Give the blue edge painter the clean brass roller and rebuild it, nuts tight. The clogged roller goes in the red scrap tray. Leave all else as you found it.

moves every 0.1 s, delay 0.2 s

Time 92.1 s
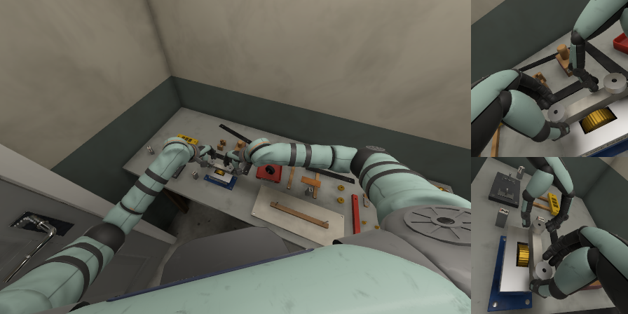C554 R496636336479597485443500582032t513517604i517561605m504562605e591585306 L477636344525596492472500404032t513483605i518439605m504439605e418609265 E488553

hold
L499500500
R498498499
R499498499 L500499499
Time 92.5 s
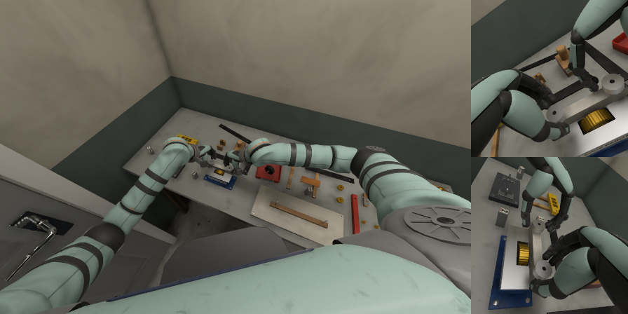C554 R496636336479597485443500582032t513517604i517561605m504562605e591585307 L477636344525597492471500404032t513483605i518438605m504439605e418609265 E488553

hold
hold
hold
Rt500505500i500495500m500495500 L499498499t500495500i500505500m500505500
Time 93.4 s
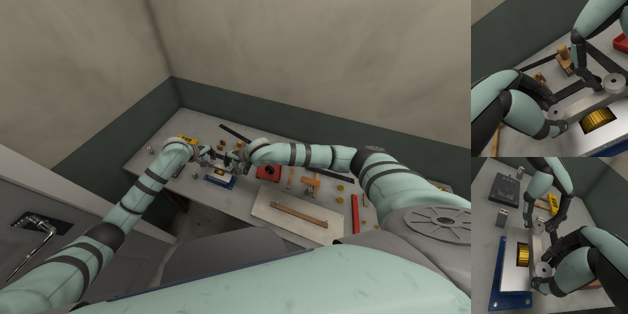C554 R495636336479597485443500582024t513521604i517557605m504558605e590585307 L477636344525597492471500404023t513479605i518443605m504443605e418609265 E488553

R500499499500507500500i501500500m500495500 L500499499500508500500t500494498i500504499m500502499
R500499498500514500500t501513497i500492497m500496498 L500499499500515500500t502480493i499511496m500506497
R500498498500518500500t503526491i499484494m500493496 L500499499500517500500t503468486i499518492m500509495
R500498497500519500500t504535485i499478490m500490494 L500498499500518500500t503466484i499520491m500510495
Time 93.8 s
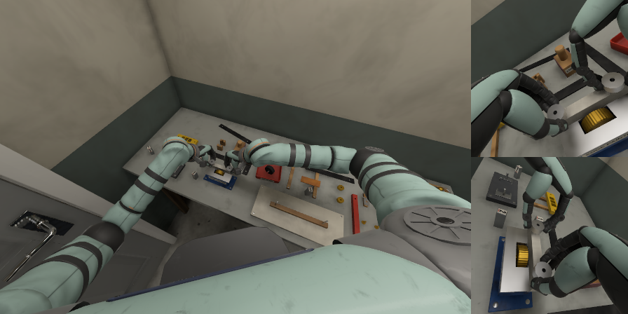C554 R495636336478597486447500585021t513520605i518554606m504553606e590587306 L477636344524597491466500406020t513478605i518446606m504447606e417608266 E488553

R500498498501518500500 L500498500500518499500i499520491m501510495
R500498499501518500500i500477490m501489495 L500498500500518499500t501468485m501511496
R500498499500519500500m501490496 L500498500500518500500
R500498498500518500500t506530487i503479491m501491496 L500498500500519500500i500521491
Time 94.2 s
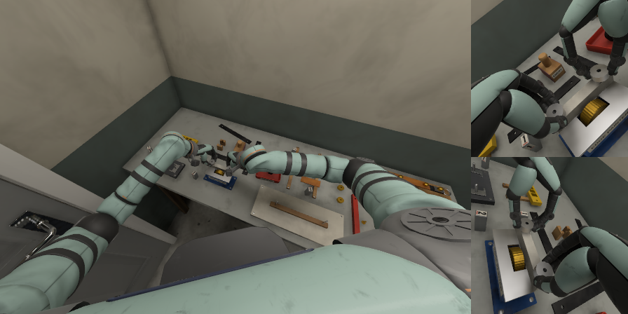C554 R495636336475597493472500596016t511524604i513553605m503552604e587594302 L477636344521597485442500418015t515475604i518447605m503448604e414604271 E488553

R499498498501518500500t506531486 L500498500500519500500
R499498498501518500500t507532485i497479490m501490496e482515491 L500498500500518500500
R499498499500518500500t508531485i493484492 L500498499500518500500t497471487i499518493m501508497
R499499500500517500500t510531486m501488495 L500498499500517500500t497468485i499520492m501509496
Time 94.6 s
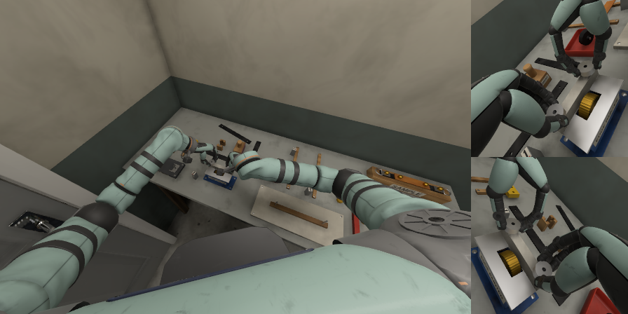C554 R495636336474597500500500600013t509525604i524548604m503552604e580601298 L476636344516597480422500438015t517475604i518447605m503449604e415600276 E488553

R500499499500511499500t511528488i495485493m501488495 L500498499500511500500i499521491
Rt513531485i493485492m501487494
R500499500i492484492 Li496519491m501511495
Rt513531485
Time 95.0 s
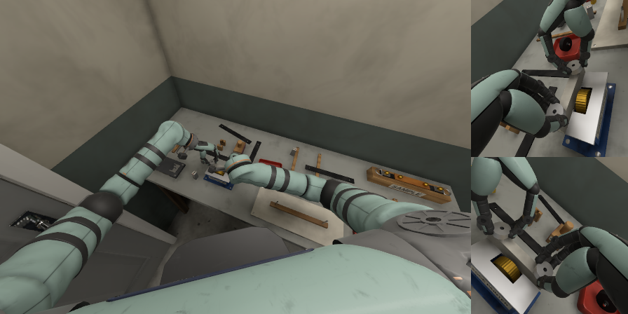C554 R495636336475597505523500597013t507525603i523548604m504553605e573608294 L477636344512597477410500457014t516475604i522448605m503447605e418596281 E488553

Rt509524490i495485493m500490496 Lt498476490i495515494m500509496
R499499500t502509498i496495498m500497499 Lt499491498i500505499m500503499
Rt498499500i499501500m500501500 Lt501500500i502500500m500499500
Rt499499500i500501500m501502500 Lt501501500i502499500
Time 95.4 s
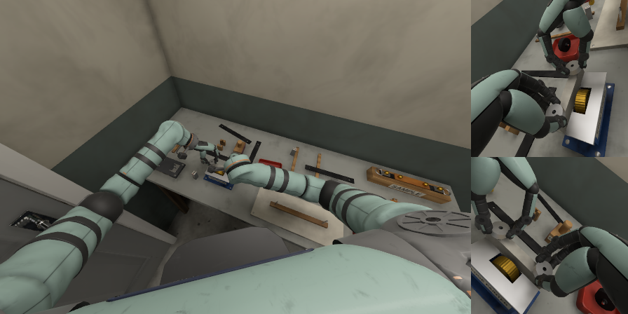C554 R496636336475597506523500597013t510525604i524549604m504553605e573608294 L477636344511597477410500457015t514475604i520448605m504447605e417596281 E488553

Rt500499500i500502500m500502500 Lt500501500i502499500m500498500
Rt500499499i500503500m500503500 Lt500502500i501498500m500498500
R500497499t501496500i500507500m500506500 L500497499t499505500i501495500m500494500
R500491499t503489500i500514500m500511500 L500491499t498512499i498489500m500489500
